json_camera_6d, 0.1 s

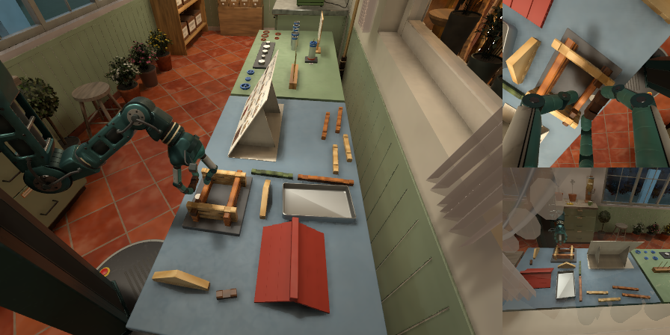R -152 40 711, 16 74 65, -98 6 17, 46, tips 0 -23 149, 31 18 152, -30 18 152. Base. Camera 666, -3 -70 -71
{"arm": {"position": [-0.152, 0.040, 0.711], "rotation": [-0.089, 0.671, -0.736, -0.983, 0.058, 0.173], "gripper": 0.046, "thumb": [0.000, -0.023, 0.149], "index": [0.031, 0.018, 0.152], "middle": [-0.030, 0.018, 0.152]}, "base": [0.000, 0.000, 0.000]}

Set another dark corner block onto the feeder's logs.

{"arm": {"position": [-0.152, 0.040, 0.711], "rotation": [-0.089, 0.671, -0.736, -0.983, 0.059, 0.173], "gripper": 0.031, "thumb": [0.000, -0.023, 0.148], "index": [0.015, 0.008, 0.146], "middle": [-0.014, 0.008, 0.146]}, "base": [0.000, 0.000, -0.004]}
